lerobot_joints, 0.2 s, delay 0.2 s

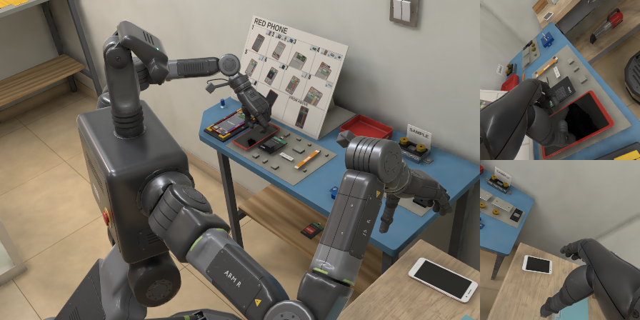R joints 51 77 -9 112 78 -94 24, 429 -425 248, 0 0 -100, 100 0 0, 96, tips 15 -12 123, 21 106 124, 4 106 125, -13 107 122, -28 104 102. L joints 69 68 -68 96 112 -63 -57, 462 292 33, 1 -3 -100, -26 97 -3, 16, tips 16 -25 109, 17 -70 110, 6 -44 72, -9 -40 64, -21 -39 58. Torso joints 225. Base. Camera -128 -988 993, 30 74 -60, 88 -45 -12
{"right_j1.pos": 51.2, "right_j2.pos": 77.5, "right_j3.pos": -9.2, "right_j4.pos": 112.0, "right_j5.pos": 78.2, "right_j6.pos": -93.8, "right_j7.pos": 23.5, "right_grip.pos": 100, "right_thumb_x.pos": 14.9, "right_thumb_y.pos": -12.0, "right_thumb_z.pos": 123.1, "right_index_x.pos": 21.1, "right_index_y.pos": 105.6, "right_index_z.pos": 124.2, "right_middle_x.pos": 3.9, "right_middle_y.pos": 106.3, "right_middle_z.pos": 125.3, "right_ring_x.pos": -12.5, "right_ring_y.pos": 106.7, "right_ring_z.pos": 121.6, "right_little_x.pos": -28.2, "right_little_y.pos": 104.3, "right_little_z.pos": 102.2, "left_j1.pos": 69.2, "left_j2.pos": 68.3, "left_j3.pos": -68.5, "left_j4.pos": 96.3, "left_j5.pos": 111.9, "left_j6.pos": -63.2, "left_j7.pos": -57.1, "left_grip.pos": 17, "left_thumb_x.pos": 15.8, "left_thumb_y.pos": -25.1, "left_thumb_z.pos": 108.8, "left_index_x.pos": 16.5, "left_index_y.pos": -69.6, "left_index_z.pos": 110.2, "left_middle_x.pos": 6.1, "left_middle_y.pos": -43.5, "left_middle_z.pos": 72.2, "left_ring_x.pos": -9.4, "left_ring_y.pos": -39.6, "left_ring_z.pos": 64.1, "left_little_x.pos": -21.0, "left_little_y.pos": -38.8, "left_little_z.pos": 57.7, "t1.pos": 225.4, "forward.pos": 0.0, "left.pos": 0.0, "turn_left.pos": 0.0}

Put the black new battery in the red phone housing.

{"right_j1.pos": 51.4, "right_j2.pos": 77.5, "right_j3.pos": -9.2, "right_j4.pos": 112.0, "right_j5.pos": 78.3, "right_j6.pos": -94.0, "right_j7.pos": 23.5, "right_grip.pos": 100, "right_thumb_x.pos": 14.9, "right_thumb_y.pos": -12.0, "right_thumb_z.pos": 123.1, "right_index_x.pos": 21.1, "right_index_y.pos": 105.6, "right_index_z.pos": 124.3, "right_middle_x.pos": 3.9, "right_middle_y.pos": 106.3, "right_middle_z.pos": 125.3, "right_ring_x.pos": -12.6, "right_ring_y.pos": 106.7, "right_ring_z.pos": 121.6, "right_little_x.pos": -28.2, "right_little_y.pos": 104.3, "right_little_z.pos": 102.2, "left_j1.pos": 72.3, "left_j2.pos": 59.9, "left_j3.pos": -71.2, "left_j4.pos": 97.7, "left_j5.pos": 103.9, "left_j6.pos": -61.7, "left_j7.pos": -46.3, "left_grip.pos": 35, "left_thumb_x.pos": 15.2, "left_thumb_y.pos": -13.6, "left_thumb_z.pos": 110.0, "left_index_x.pos": 15.4, "left_index_y.pos": -80.5, "left_index_z.pos": 110.5, "left_middle_x.pos": 6.1, "left_middle_y.pos": -43.7, "left_middle_z.pos": 73.6, "left_ring_x.pos": -10.4, "left_ring_y.pos": -40.7, "left_ring_z.pos": 65.9, "left_little_x.pos": -21.1, "left_little_y.pos": -39.0, "left_little_z.pos": 59.2, "t1.pos": 224.4, "forward.pos": -0.1, "left.pos": 0.1, "turn_left.pos": 0.0}
